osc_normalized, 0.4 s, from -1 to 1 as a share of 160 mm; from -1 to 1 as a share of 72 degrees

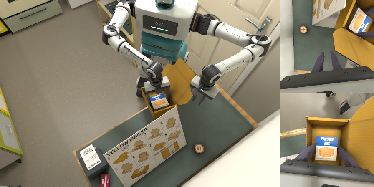R 478 122 955, 6 16 -98, -58 81 10, 98. L 440 326 1013, 0 0 -100, -34 -94 0, 27. Base. Camera 988 234 1961, -44 -20 -87, -36 93 -3

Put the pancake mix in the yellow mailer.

[0.000, 0.000, 0.000, 0.000, 0.000, 0.000, -0.54, 0.000, 0.000, 0.000, 0.000, 0.000, 0.000, 0.58, 0.000, 0.000, -0.007]
